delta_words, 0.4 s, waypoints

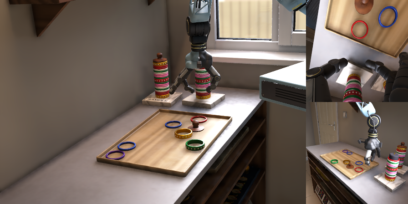R 158 563 1729, 0 100 0, -99 0 13, 48, tips 0 -38 165, 30 119 162, 0 34 167, -30 118 162. Camera 671, -3 33 94, 100 8 0

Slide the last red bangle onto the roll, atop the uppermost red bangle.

R left 19 down 64 near 96 cw 1 open 9t500496500i500506495m500505500r500506495
